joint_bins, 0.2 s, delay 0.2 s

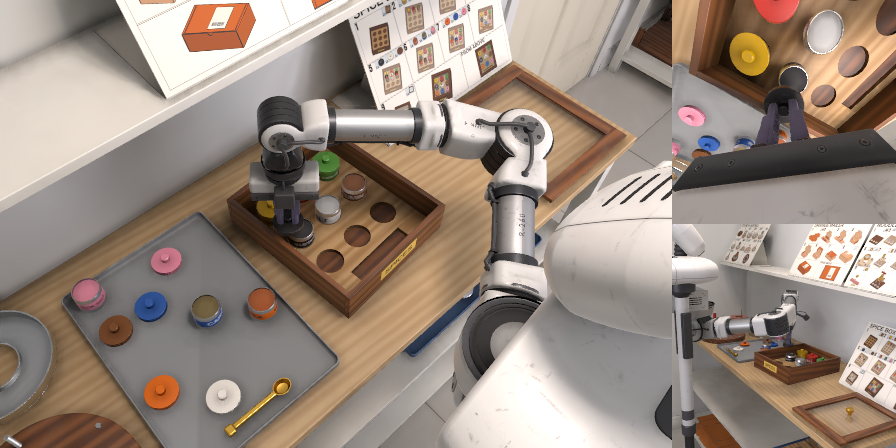R joints 63 99 -79 111 -77 96 -85, 688 -48 110, 0 2 -100, -71 -71 -1, 14. Torso joints 562. Base. Camera 206 351 967, 39 -42 -82, -73 -68 1

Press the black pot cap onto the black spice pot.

130 128 128 128 128 128 126 1 128 128 128 128
